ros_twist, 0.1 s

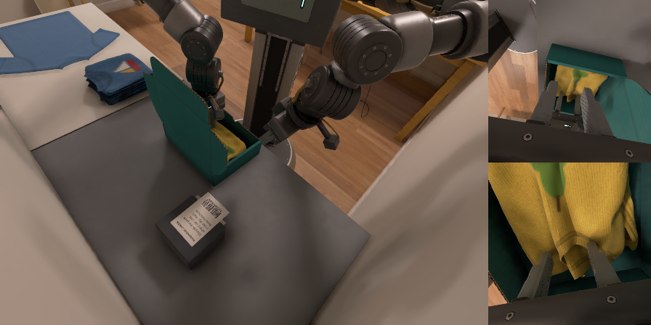R 444 -79 39, 0 0 -100, 90 -44 0, 46. L 511 130 181, -19 -38 -90, 90 -43 -1, 32. Base. Camera 916 169 625, -56 -13 -82, -36 93 10

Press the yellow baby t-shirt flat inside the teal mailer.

right_twist: {linear: {x: 0.001, y: -0.005, z: -0.033}, angular: {x: 0.00, y: 0.00, z: 0.00}}
right_gripper: {position: 0.046}
left_twist: {linear: {x: 0.000, y: 0.000, z: 0.000}, angular: {x: 0.00, y: 0.00, z: 0.00}}
left_gripper: {position: 0.032}
cmd_vel: {linear: {x: 0.000, y: 0.000}, angular: {z: 0.00}}
